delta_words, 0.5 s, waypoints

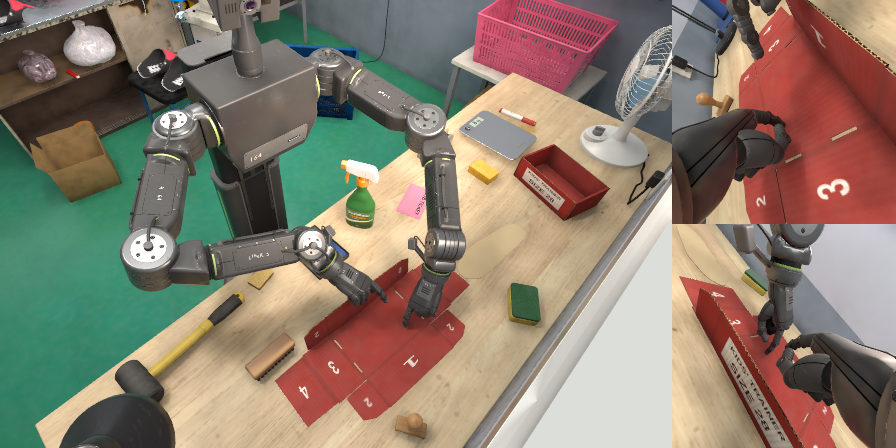R 61 838 438, 15 99 -8, 90 -17 -41, 0, tips 28 65 80, 23 97 100, 5 34 54, -8 32 50, -18 31 46. L 210 900 438, 21 98 6, 56 -17 81, 0, tips 27 -66 79, 25 -93 102, 4 -34 54, -8 -32 50, -18 -32 46. Base. Camera 919, 0 79 61, 100 0 0

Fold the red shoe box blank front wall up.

R left 117 up 21 near 66 tipaway 1 ccw 19 tipleft 1 open 1t500501500i501497502m500500500r500499501l500500501 L left 6 up 13 away 11 cw 2 tipright 4t500500500i504509503m500500500r500500500l501500500 B500500500
